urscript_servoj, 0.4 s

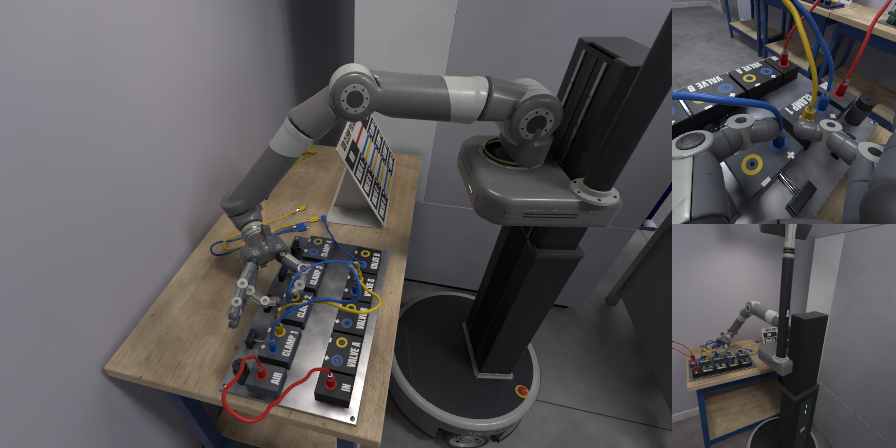R joints -4 76 6 63 -95 -105 158, 587 300 89, -50 78 -36, 83 56 6, 14, tips 0 -17 155, 30 119 162, 0 20 160, -30 120 161. Torso joints 867. Base. Camera 430 793 747, 6 -76 -65, -100 -6 -2
servoj([-0.0649, 1.3262, 0.1056, 1.1045, -1.6560, -1.8367, 2.7540])
rq_move(231)
set_thumb([0.000, -0.017, 0.155])
set_index([0.030, 0.119, 0.162])
set_middle([0.000, 0.020, 0.160])
set_ring([-0.030, 0.120, 0.161])
set_torso([0.867])
set_base([0.000, 0.000, 0.0000])

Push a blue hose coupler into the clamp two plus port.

servoj([-0.0647, 1.3353, 0.1033, 1.1042, -1.6598, -1.8354, 2.7488])
rq_move(216)
set_thumb([0.000, -0.025, 0.158])
set_index([0.030, 0.124, 0.157])
set_middle([0.000, 0.021, 0.159])
set_ring([-0.030, 0.125, 0.157])
set_base([0.000, 0.000, -0.0005])
